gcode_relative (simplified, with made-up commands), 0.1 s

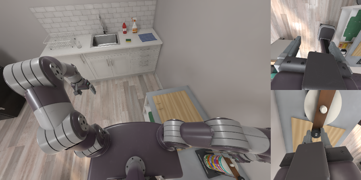R -44 -627 244, 0 0 -100, -54 84 0, 30. L 388 329 432, 0 0 -100, 0 -100 0, 94. Base. Camera 10 -6 1004, 55 -3 -83, -6 -100 0

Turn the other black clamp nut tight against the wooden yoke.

T1 G91 G1 X0.1 Y0.6 Z0.0 A-0.4 B0.1 C-10.0 S21.1
